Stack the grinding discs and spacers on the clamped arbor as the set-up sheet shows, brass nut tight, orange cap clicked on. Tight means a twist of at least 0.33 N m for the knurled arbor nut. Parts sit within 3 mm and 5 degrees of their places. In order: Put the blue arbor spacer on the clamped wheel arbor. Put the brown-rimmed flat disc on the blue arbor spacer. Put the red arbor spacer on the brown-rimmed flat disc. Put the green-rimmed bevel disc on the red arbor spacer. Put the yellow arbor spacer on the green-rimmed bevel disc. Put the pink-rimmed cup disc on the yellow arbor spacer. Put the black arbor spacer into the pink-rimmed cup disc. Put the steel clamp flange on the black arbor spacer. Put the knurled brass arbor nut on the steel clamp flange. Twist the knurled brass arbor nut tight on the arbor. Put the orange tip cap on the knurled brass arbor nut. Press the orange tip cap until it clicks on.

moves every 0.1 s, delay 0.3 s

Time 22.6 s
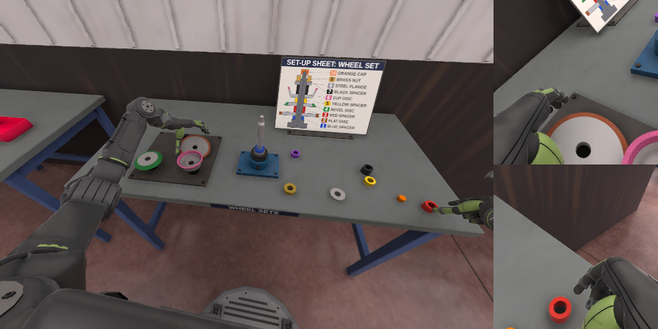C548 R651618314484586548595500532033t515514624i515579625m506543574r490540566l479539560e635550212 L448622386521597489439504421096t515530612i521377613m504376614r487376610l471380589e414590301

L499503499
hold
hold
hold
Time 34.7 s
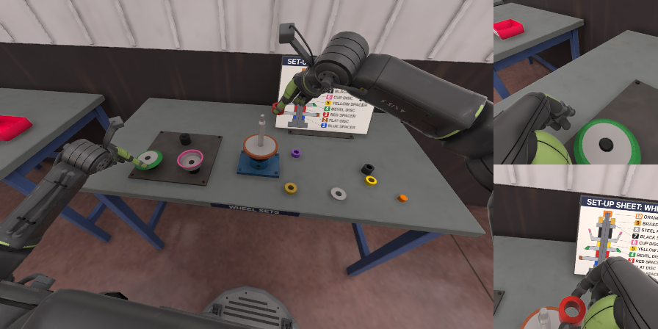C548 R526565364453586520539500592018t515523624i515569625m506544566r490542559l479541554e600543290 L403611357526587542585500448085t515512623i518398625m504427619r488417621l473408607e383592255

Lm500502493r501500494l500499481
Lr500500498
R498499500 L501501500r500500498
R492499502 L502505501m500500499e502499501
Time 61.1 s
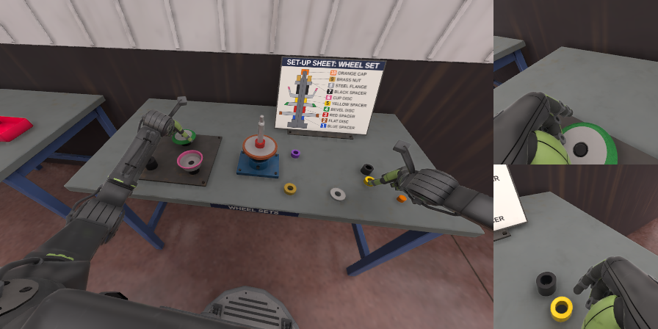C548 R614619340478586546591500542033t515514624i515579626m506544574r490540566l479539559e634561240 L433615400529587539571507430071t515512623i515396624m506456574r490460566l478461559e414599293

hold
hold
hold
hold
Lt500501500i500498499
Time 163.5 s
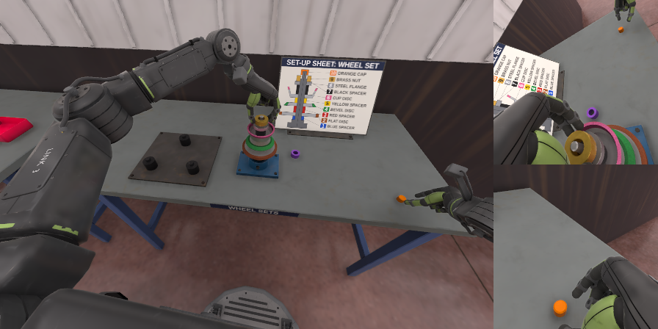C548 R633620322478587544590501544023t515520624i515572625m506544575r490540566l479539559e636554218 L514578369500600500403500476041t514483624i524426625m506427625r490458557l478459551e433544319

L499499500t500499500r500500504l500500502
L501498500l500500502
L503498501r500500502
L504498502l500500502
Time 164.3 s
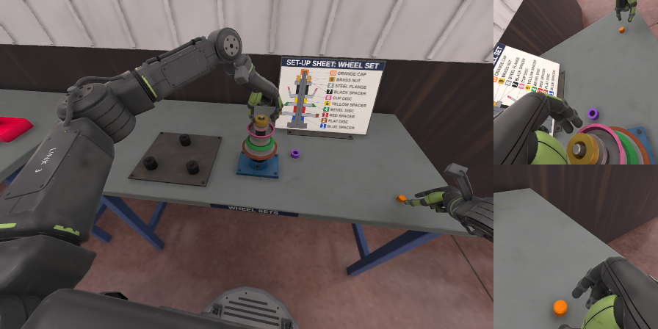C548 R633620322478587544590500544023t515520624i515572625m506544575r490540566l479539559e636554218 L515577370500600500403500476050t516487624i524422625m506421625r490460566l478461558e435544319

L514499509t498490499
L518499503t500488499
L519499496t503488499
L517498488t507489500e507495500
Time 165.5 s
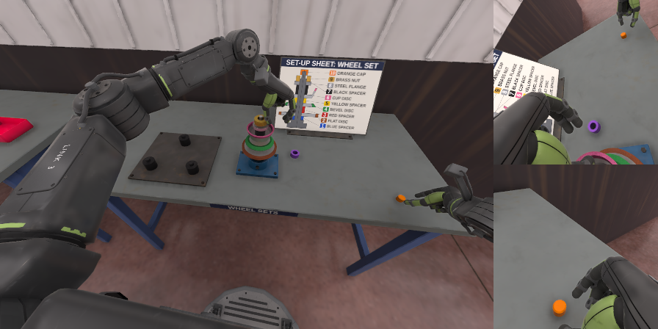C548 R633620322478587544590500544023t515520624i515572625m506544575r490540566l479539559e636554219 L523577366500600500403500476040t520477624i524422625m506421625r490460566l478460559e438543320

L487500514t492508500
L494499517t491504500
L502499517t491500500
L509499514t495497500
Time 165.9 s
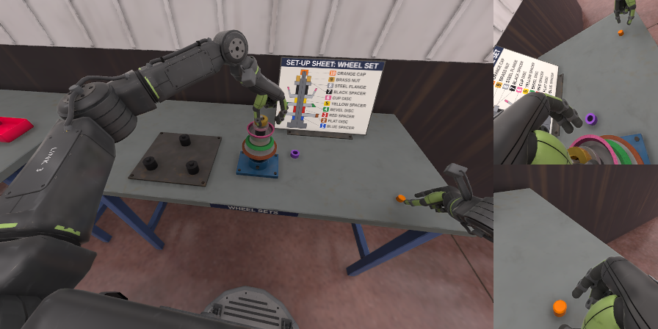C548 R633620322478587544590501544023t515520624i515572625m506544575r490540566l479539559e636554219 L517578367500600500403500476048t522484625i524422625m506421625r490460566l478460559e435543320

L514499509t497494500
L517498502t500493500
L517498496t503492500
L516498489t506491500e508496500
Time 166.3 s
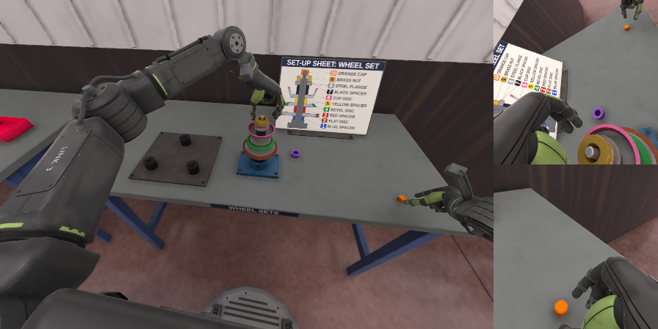C548 R633620322478587544590501544023t515520624i515572625m506544575r490540566l479539559e636554218 L517578374500600500403500476055t512492624i524422625m506421625r490460566l478460559e441544320

L513498483t510491500
L505499478t513494500
L495500478t514500501
L486500483t510505501
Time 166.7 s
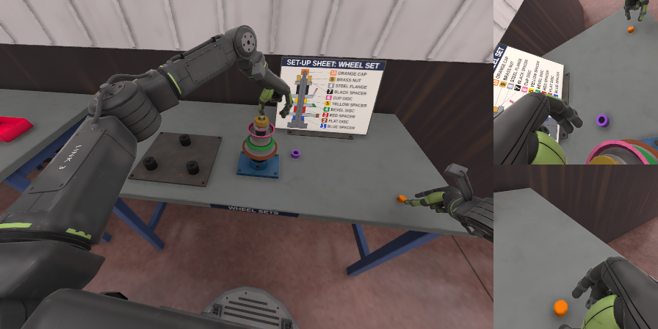C548 R633620322478587544590501544023t515520624i515572625m506544575r490540566l479539559e636554218 L524578374500600500403500476049t504486623i524422625m506421625r490460566l478460559e447543320

L482501490t506508501
L481500497t502508501
L483500502t499507501
L485500508t496507501
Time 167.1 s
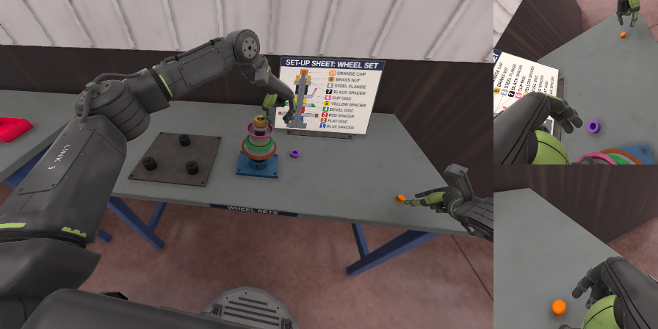C548 R633620322478587544590501544023t515520624i515572625m506544575r490540566l479539559e635554218 L524578367500600500403500476041t519477623i524422625m506421625r490460566l478460559e440543320

L489499512t494504500
L494499516t492502500
L502499516t492498500
L509499514t493495500
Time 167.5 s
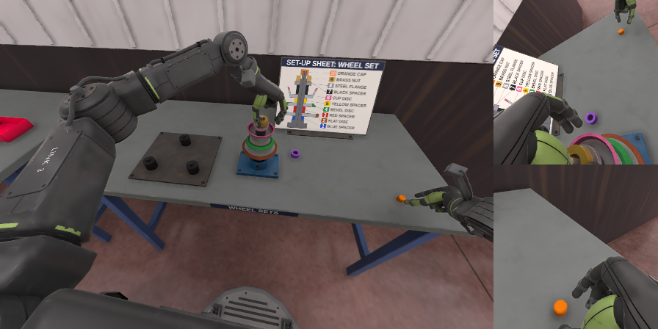C548 R633620322478587544590500544023t515520624i515572625m506544575r490540566l479539559e636554219 L517578368500600500403500476049t523486625i524422625m506421625r490460566l478460559e435544319

L514498509t495492500
L518498503t497490500
L519498496t501489500e517495501
L517498488t505489500
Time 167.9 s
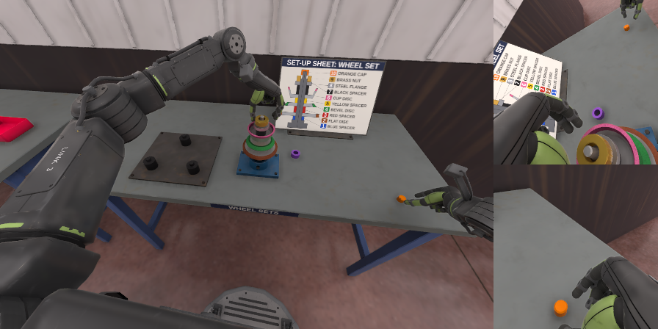C548 R633620322478587544590500544023t515520624i515572625m506544575r490540566l479539559e636554219 L517578374500600499403500476057t514493625i524422625m506421625r490460566l478460559e441544320

L513498482t509491500
L505499478t512495500
L495500479t512501501
L487500484t509505501
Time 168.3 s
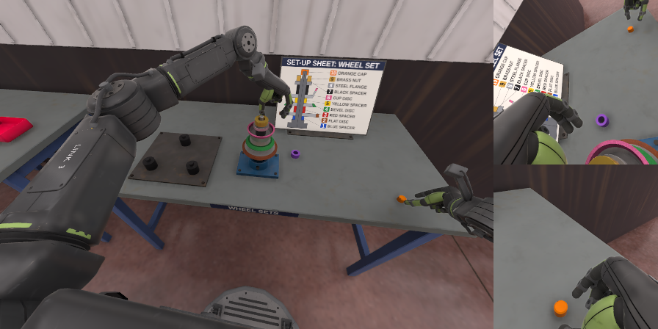C548 R633620322478587544590501544023t515520624i515572625m506544575r490540566l479539559e636554218 L524578374500600500403500476047t505484624i524422625m506421625r490460566l478460559e447542320

L483500490t506508501
L481500496t501509501
L481500502t498510501
L484500508t495508500
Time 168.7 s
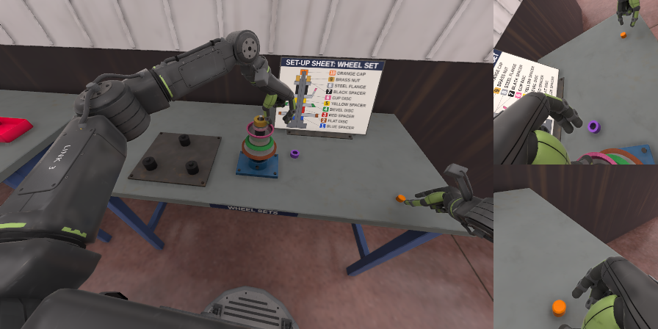C548 R633620322478587544590501544023t515520624i515572625m506544575r490540566l479539559e635554219 L523578367500600500403500476040t520476624i524422625m506421625r490460566l478460559e438543320

L487500510t493506500
L487499505t492503500
L488499500t493499500e493497499
L493499497t497497500
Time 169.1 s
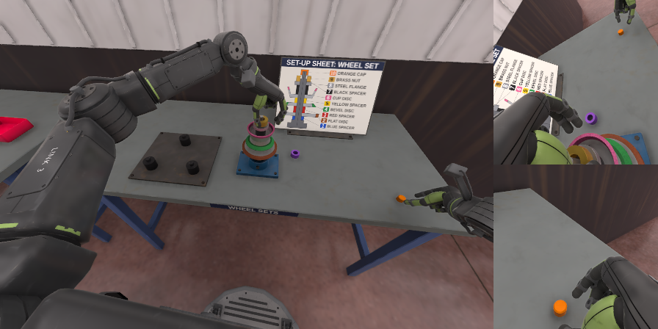C548 R633620322478587544590500544023t515520624i515572625m506544575r490540566l479539559e636554219 L517578368500600500403500476049t522486624i524422625m506421625r490460566l478460559e435544319

Lt500496500
hold
hold
L502498500
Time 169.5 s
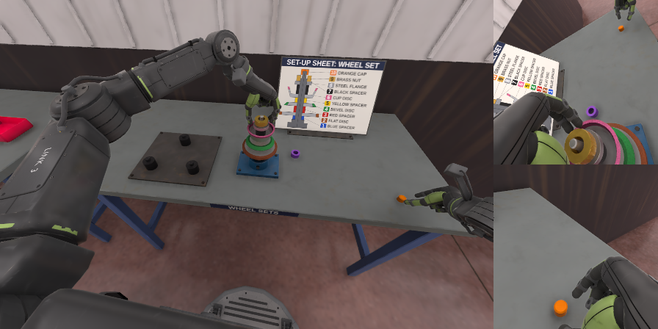C548 R633620322478587544590501544023t515520624i515572625m506544575r490540566l479539559e636554218 L513578369500600500403500476051t514488624i524422625m506421625r490460566l478460559e432543318

L505498501
L505498502
L504498504
L504499508
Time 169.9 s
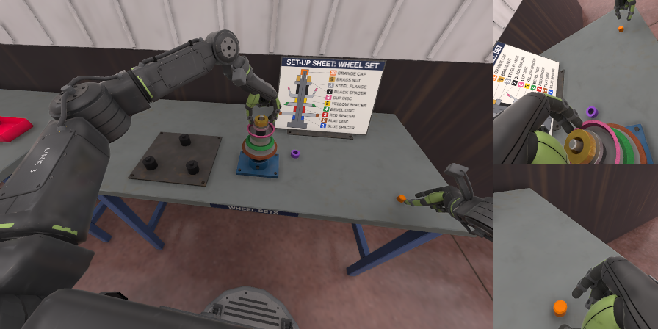C548 R633619322478587544590501544023t515520624i515572625m506544575r490540566l479539559e636554218 L514578369500600500403500476048t515485624i524422625m506421625r490460566l478460559e433543319

L504499512t499495499
L509499512t499493499
L514499510t499491499
L517499504t500488500
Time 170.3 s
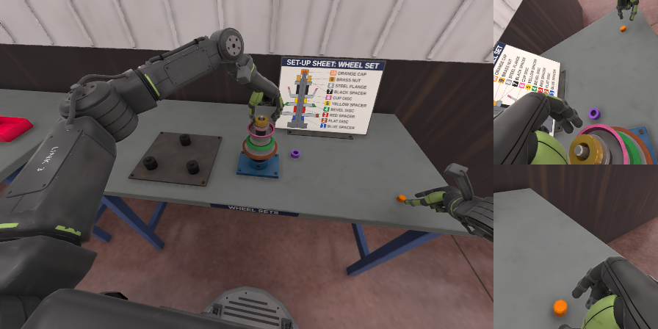C548 R633619322478587544590500544023t515520624i515572625m506544575r490540566l479539559e636554219 L516578371500600500403500476053t516490625i524422625m506421625r490460566l478460559e437543320

L519498497t503487500
L518498489t506488500
L514499483t509491500
L505500479t510497501
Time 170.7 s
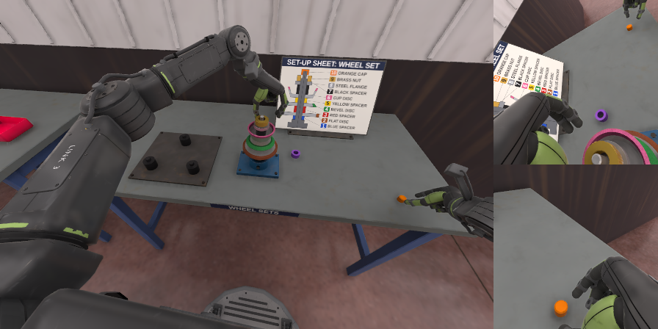C548 R633620322478587544590501544023t515520624i515572625m506544575r490540566l479539559e636554218 L521578376500600500403500476051t508488624i524422625m506421625r490460566l478460559e447543320

L495500480t509502501
L488500485t503506501e482498499
L485500490t499507500
L482499496t496509500
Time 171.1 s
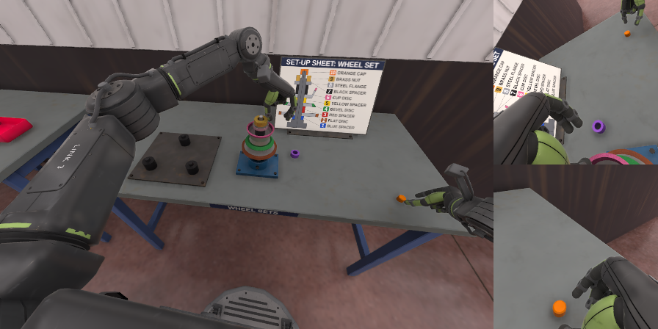C548 R633620322478587544590501544023t515520624i515572625m506544575r490540566l479539559e635554218 L526578370500600500403500476040t515476624i524422625m506421625r490460566l478460559e445543320

L481500501t495510500
L482500508t494510500
L486499514t492507500
L492499518t491504500
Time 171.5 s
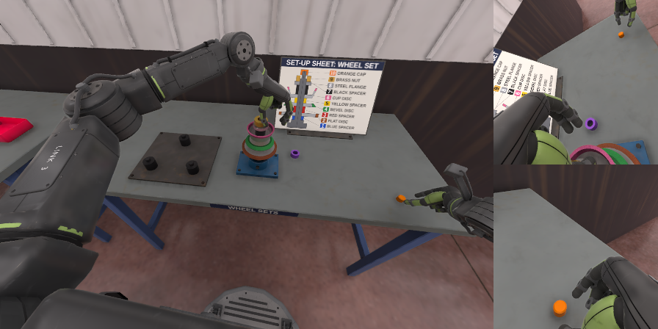C548 R633620322478587544590501544023t515520624i515572625m506544575r490540566l479539559e635554219 L520578366500600500403500476043t520480624i524422625m506421625r490460566l478460559e435543319

L500499517t492499500
L508499513t496496500
L513499509t499495500
L516498504t501494500
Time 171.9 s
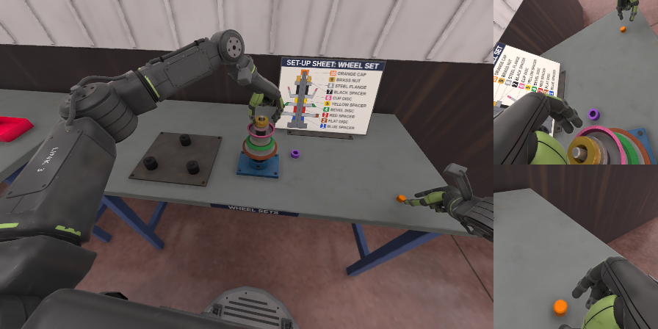C548 R633620322478587544590500544023t515520624i515572625m506544575r490540566l479539559e636554219 L516578371500600500403500475055t515491624i524422625m506421625r490460566l478460559e436544320

L517498498t504492501
L517498491t506491501
L514498484t510491501
L507499478t513494501e490497499
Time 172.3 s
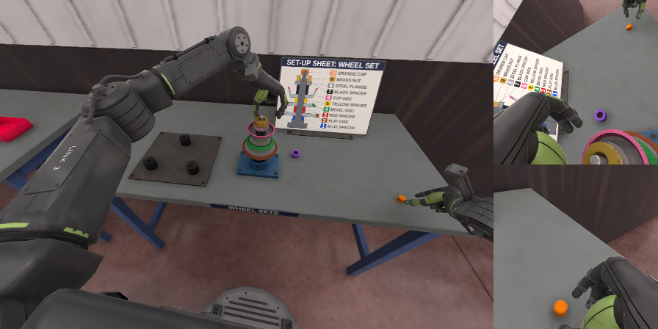C548 R633620322478587544590501544023t515520624i515572625m506544575r490540566l479539559e636554218 L520578376500600500403500476055t508491624i524422625m506421625r490460566l478460559e445543320

L497499478t514500501
L487500482t511504501
L482500488t506506500
L481500496t502506500
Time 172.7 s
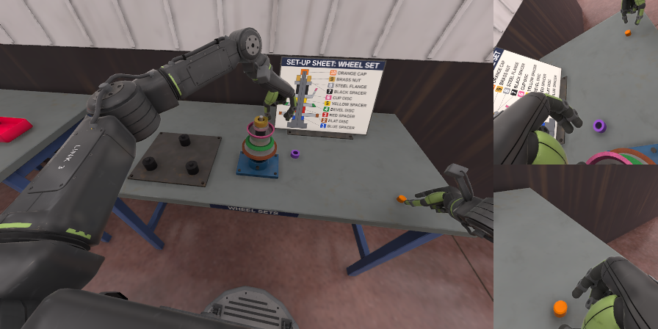C548 R633620322478587544590501544023t515520624i515572625m506544575r490540566l479539559e635554218 L526578371500600500403500477040t510477624i524422625m506421625r490460566l478460559e445543320

L483500502t497506500
L485499507t495505500
L488499511t492504500
L493499516t491502500
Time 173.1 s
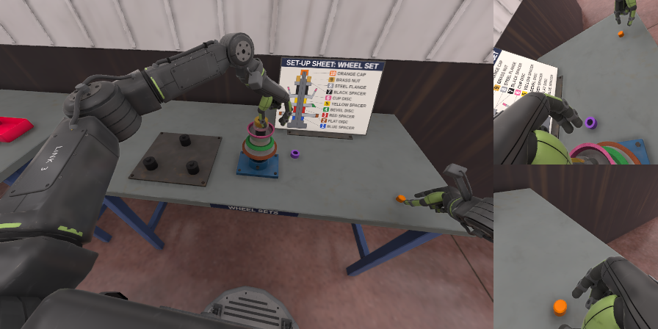C548 R633620322478587544590500544023t515520624i515572625m506544575r490540566l479539559e636554219 L521578366500600500403500476045t522482624i524422625m506421625r490460566l478460559e437543320

L499499518t490499500
L507499516t491495499
L514499511t493492499
L518498503t498492500
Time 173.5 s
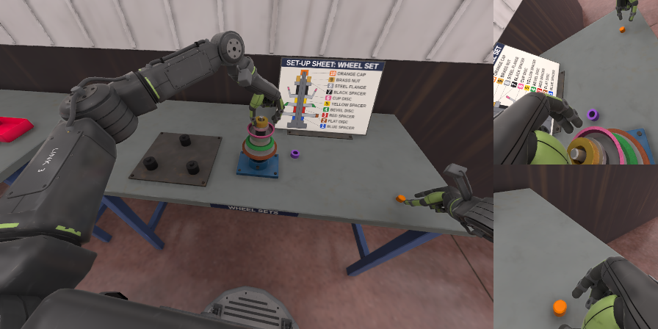C548 R633620322478587544590500544023t515520624i515572625m506544575r490540566l479539559e636554219 L516579372500600500403500476055t519492625i524422625m506421625r490460566l478460559e438544320

L518497497t502492500
L517497490t505493500
L512498485t507495500e500496499
L506499480t510498501
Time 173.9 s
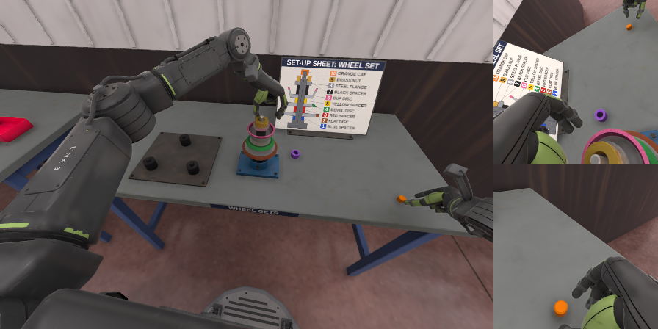C548 R633620322478587544590501544023t515520624i515572625m506544575r490540566l479539559e636554218 L520579376500600499403499476052t507488623i524422625m506421625r490460566l478460559e445544320

L498499478t512502502
L489499482t511507502
L482500487t507509501
L477501490t503510501
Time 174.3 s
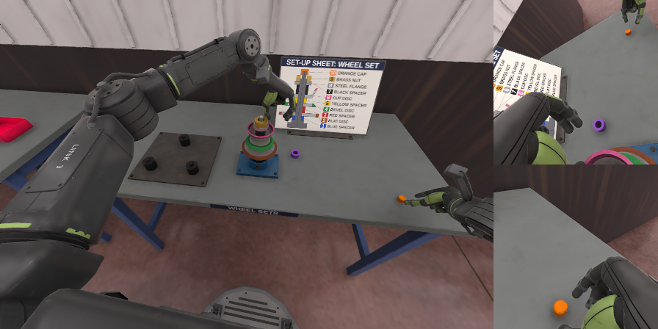C548 R633620322478587544590501544023t515520624i515572625m506544575r490540566l479539559e635554218 L526578371500600500403500476040t509476623i524422625m506421625r490460566l478460559e445542320

L475501492t499509500
L478499503t496503500
L484498514t495500500
L491499512t496498500
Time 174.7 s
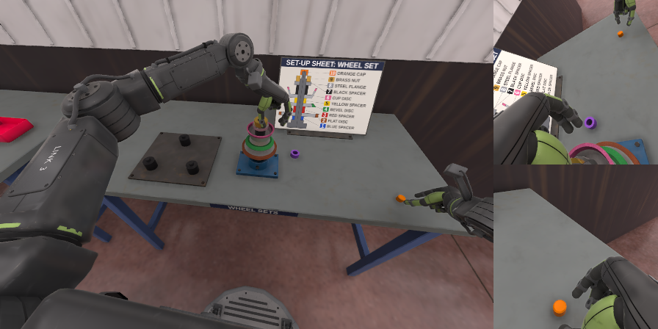C548 R633620322478587544590500544023t515520624i515572625m506544575r490540566l479539559e636554219 L519579365500600500403500476048t520484625i524422625m506421625r490460566l478460559e432543319

L497500504
hold
hold
hold
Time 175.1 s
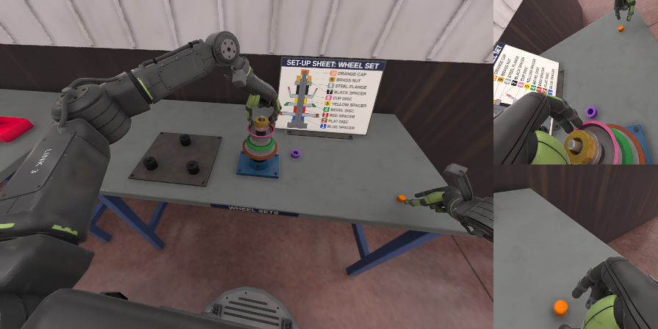C548 R633620322478587544590501544023t515520624i515572625m506544575r490540566l479539559e636554218 L513579369500600500403500476049t515485624i524422625m506421625r490460566l478460559e432544319

hold
L502499500
L505498501
L506498502
L504499504
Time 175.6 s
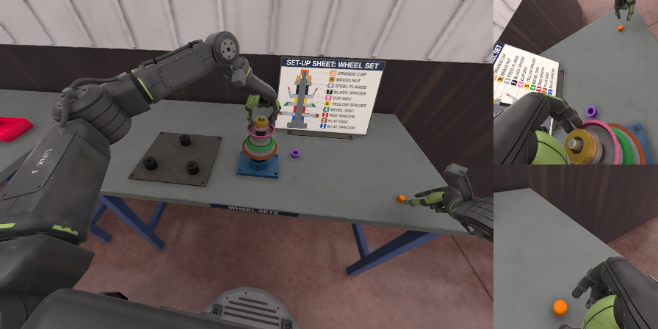C548 R633620322478587544590501544023t515520624i515572625m506544575r490540566l479539559e636554218 L513579369500600500403500476048t515485624i524422625m506421625r490460566l478460559e433544319

L504499508
L504499512t499495499
L508499512
L513499510t498490499
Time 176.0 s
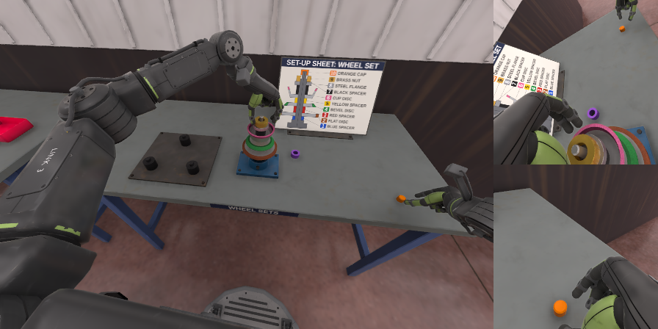C548 R633620322478587544590500544023t515520624i515572625m506544575r490540566l479539559e636554219 L515579371500600500403500476052t516489625i524422625m506421625r490460566l478460559e437544320

L518498504t500489500e521495501
L520498497t502487500
L518498490t506488500
L515498483t509491500
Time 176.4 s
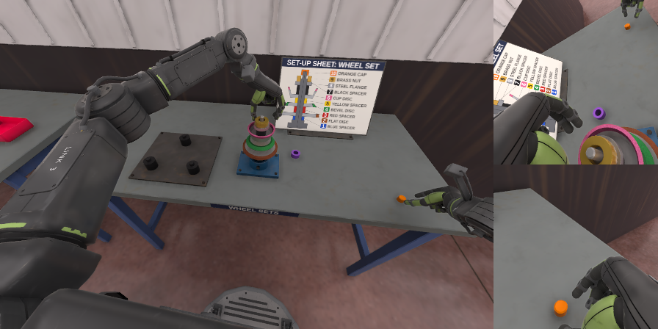C548 R633620322478587544590500544023t515520624i515572625m506544575r490540566l479539559e636554218 L518579375500600500403499476055t512492624i524422625m506421625r490460566l478460559e443544320

L511499475t511496500
L506499472t510501501
L492499477t501505501
L479499483t498507501
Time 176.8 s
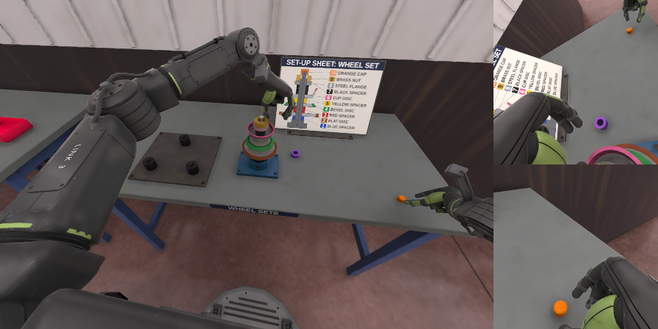C548 R633620322478587544590501544023t515520624i515572625m506544575r490540566l479539559e635554218 L526579371499600500403499476041t513477623i524422625m506421625r490460566l478460559e445543320

L472500492t497506500
L472499501e479498496
L476499512e490499498
L483498518
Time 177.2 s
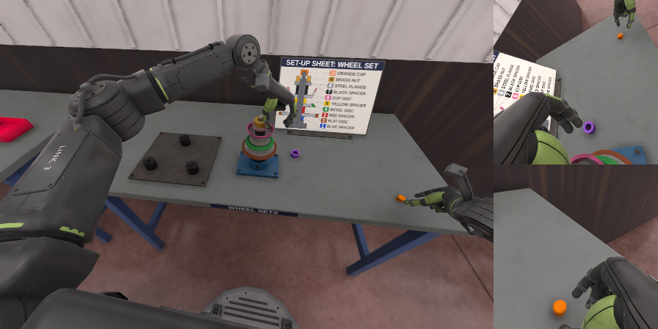C548 R633620322478587544590501544023t515520624i515572625m506544575r490540566l479539559e636554219 L523579363500600500403500476045t517481624i524422625m506421625r490460566l478460559e437543320

L491499513t499500500
hold
hold
hold
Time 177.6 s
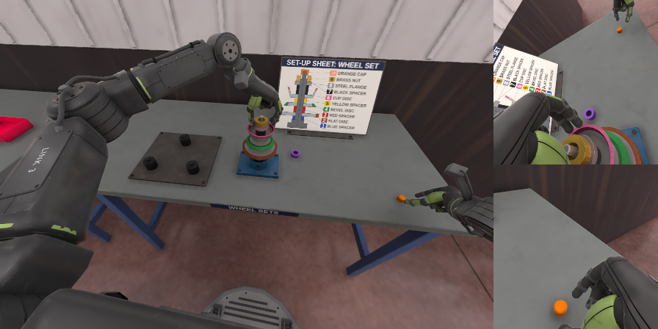C548 R633620322478587544590500544023t515520624i515572625m506544575r490540566l479539559e636554218 L513579368500600500403500476048t516485624i524422625m506421625r490460566l478460559e432543319

hold
hold
L499499499500494500500
L499499499500486500500
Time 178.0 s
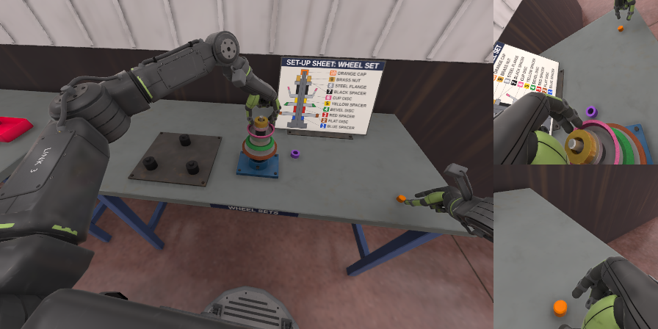C548 R633620322478587544590501544023t515520624i515572625m506544575r490540566l479539559e636554218 L513579369500600500403500476048t515485624i524422625m506421625r490460566l478460559e432543319

L498499499500474500500
L499499499501463500500
L499499499501458500500e497479496
L500499499500457500500
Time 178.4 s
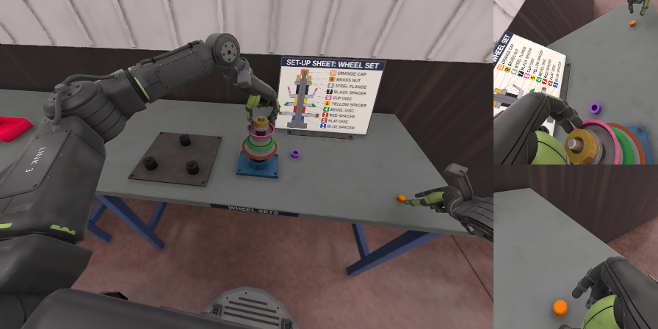C548 R633620322478587544590501544023t515520624i515572625m506544575r490540566l479539559e636554218 L513579369500600499410499456048t515485624i524422625m506421625r490460566l478460559e429541318

L500499499500455500500
L500499500501453499500e525481501
L499499500501452499500
L499498500501452500500
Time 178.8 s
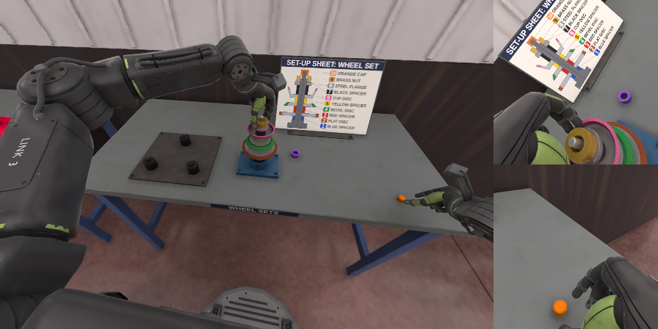C548 R633620322478587544590501544023t515520624i515572625m506544575r490540566l479539559e636554219 L513579369499600499455499411048t515485624i524422625m506421625r490460566l478460559e431533317

L499499500500451500500e545494501
L499499499500452500500
L499499499500455500500
L499499499500459500500t500497500i500503500m500503500e544505496
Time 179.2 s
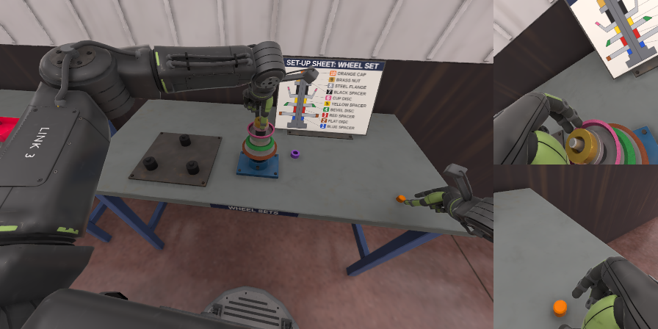C548 R633620322478587544590501544023t515520624i515572625m506544575r490540566l479539559e636554219 L513579369500600500525500403048t515485624i524422625m506421625r490460566l478460559e447528318

L499499498500469500500t500488500i500512500m500511500
L499499498500481500500m500511500
L498499498500495500500t500489500i500510500m500511500
L499500498500508500500t502492498i499503499m500502499r500500499
